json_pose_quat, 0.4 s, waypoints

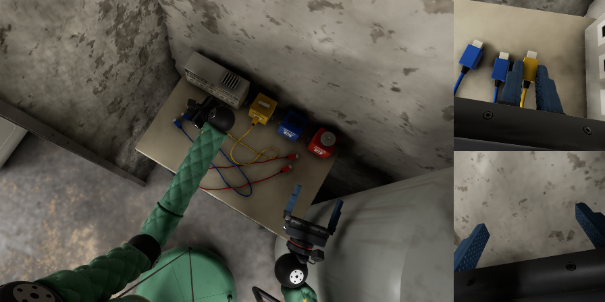R 605 -183 372, 97 14 21, 18 -97 -17, 110. L 737 307 34, 11 65 -75, 99 -16 0, 17. Base. Camera 415 -7 1380, 18 9 -98, 48 -88 0
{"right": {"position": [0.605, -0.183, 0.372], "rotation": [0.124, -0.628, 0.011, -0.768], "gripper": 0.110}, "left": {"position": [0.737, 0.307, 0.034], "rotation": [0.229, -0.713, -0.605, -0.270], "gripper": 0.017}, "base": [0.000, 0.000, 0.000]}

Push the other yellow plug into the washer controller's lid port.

{"right": {"position": [0.604, -0.182, 0.373]}, "left": {"position": [0.745, 0.325, 0.064], "rotation": [0.172, -0.821, -0.447, -0.311], "gripper": 0.000}}
